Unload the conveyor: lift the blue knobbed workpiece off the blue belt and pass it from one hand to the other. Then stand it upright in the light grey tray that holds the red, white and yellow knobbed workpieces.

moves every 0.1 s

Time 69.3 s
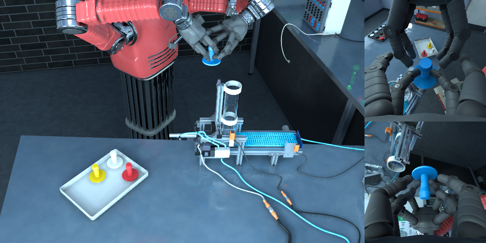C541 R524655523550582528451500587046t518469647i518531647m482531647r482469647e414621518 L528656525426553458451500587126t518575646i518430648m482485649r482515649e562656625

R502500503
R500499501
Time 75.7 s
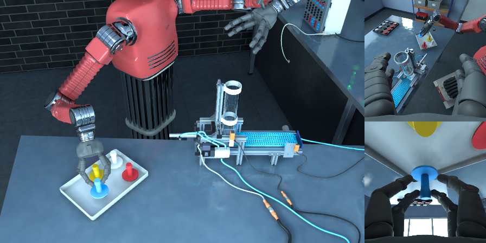C541 R424748456518582446595500532046t518469647i518531647m482518649r482482650e370734549 L556653541426553458451500587126t518574646i518426647m482426647r482574647e569655634

R499517501e499503508
R499516501
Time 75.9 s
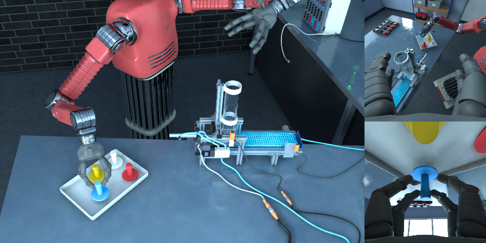C541 R424752456518582446595500532046t518469647i518531647m482518649r482482650e370734551 L556653541426553459451500587126t518574646i518426647m482426647r482574647e569655634

R499513501
R500511500
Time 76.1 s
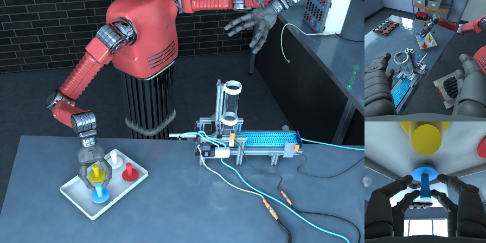C541 R424755456518582446595500532046t518469647i518531647m482518649r482482650e370735552 L556653541426553458451500587126t518574646i518426647m482426647r482574647e569655634

R500508500
R500505500
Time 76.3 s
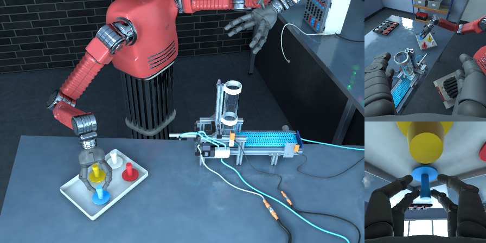C541 R424758456518582446595500532046t518469647i518531647m482518649r482481650e371736553 L556653541426553458451500587126t518574646i518426647m482426647r482574647e569655634

hold
R499501501
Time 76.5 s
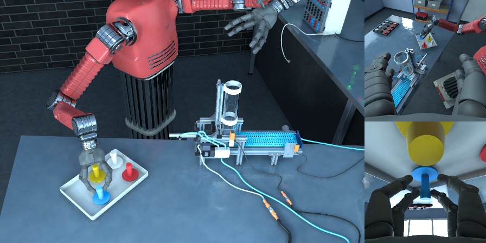C541 R424758456518582446595500532046t518469647i518531647m482518649r482481650e371736553 L556653541426553458451500587126t518574646i518426647m482426647r482574647e569655634

hold
hold
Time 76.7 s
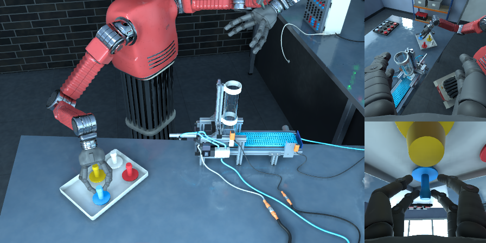C541 R424758456518582446595500532046t518469647i518531647m482518649r482482650e371736553 L556653541426553458451500587126t518574646i518426647m482426647r482574647e569655634

Rm500509500r500491500
Rm500511500r500489500
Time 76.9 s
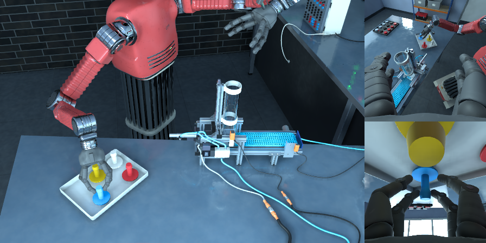C541 R424758456518582446595500532046t518469647i518531647m482519649r482481650e371736553 L556653541426553458451500587126t518574646i518426647m482426647r482574647e569655634

Rr500489500
Rm500510499r500490499
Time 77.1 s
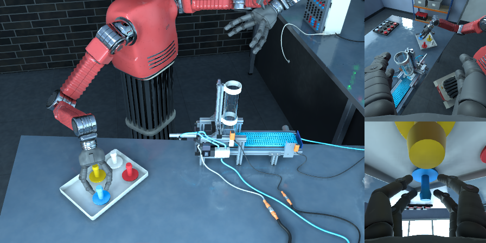C541 R424759456518582446595500532046t518469647i518531647m482526649r482473650e371736553 L556653541426553458451500587126t518574646i518426647m482426647r482574647e569655634

Rm500507498r500494498
hold
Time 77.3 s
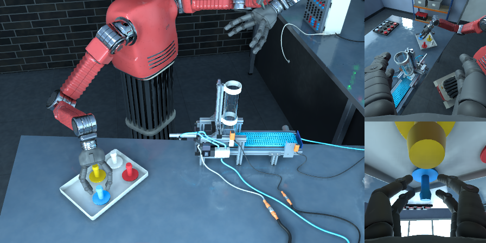C541 R424758456518582446595500532046t518469647i518531647m482531648r482469649e371736553 L556653541426553458451500587126t518574646i518426647m482426647r482574647e569655634

Rm500502498r500499498
hold
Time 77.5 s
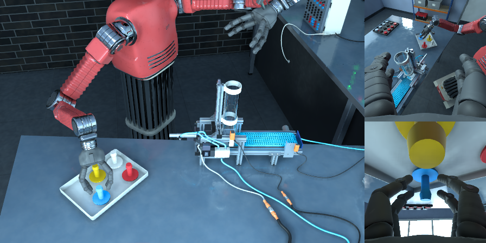C541 R424758456518582446595500532046t518469647i518531647m482533647r482468648e371736553 L556653541426553458451500587126t518574646i518426647m482426647r482574647e569655634

Rr500500499
hold
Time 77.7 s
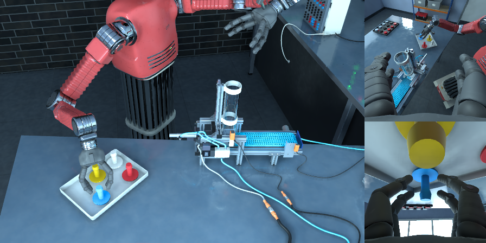C541 R424758456518582446595500532046t518469647i518531647m482533647r482468647e371736553 L556653541426553458451500587126t518574646i518426647m482426647r482574647e569655634

hold
R499492504t500496500i500504500m500502500r500497500
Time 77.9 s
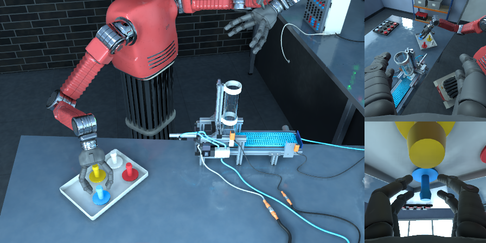C541 R424758456518582446595500532046t518469647i518531647m482533647r482468647e371736553 L556653541426553458451500587126t518574646i518426647m482426647r482574647e569655634

R497485508t500493500i500507500m500506500r500494500
R495474514t500490500i500510500m500509500r500491500
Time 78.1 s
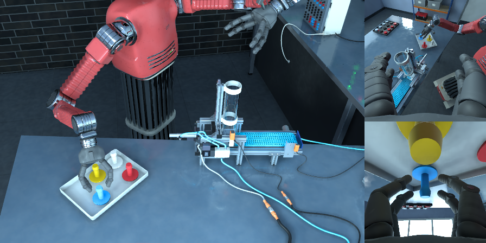C541 R424756458518582446595500532052t518466647i518534647m482534647r482466647e370736553 L556653541426553459451500587126t518574646i518426647m482426647r482574647e569655634

R493466519t500489500i500511500m500511500r500489500
R491457523t500489500i500512500m500512500r500488500
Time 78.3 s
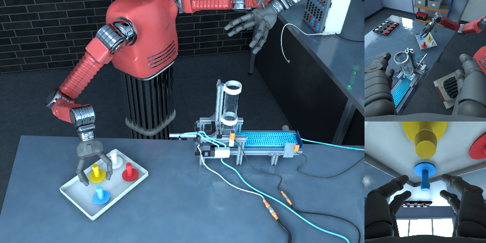C541 R422749461518582446595500532065t518459647i518540647m482540647r482460647e369735554 L556653541426553459451500587126t518574646i518426647m482426647r482574647e569655634

R491454525t500489500i500512500m500512500r500488500e490490500
R491455525t500489500i500512500m500512500r500488500e491489498
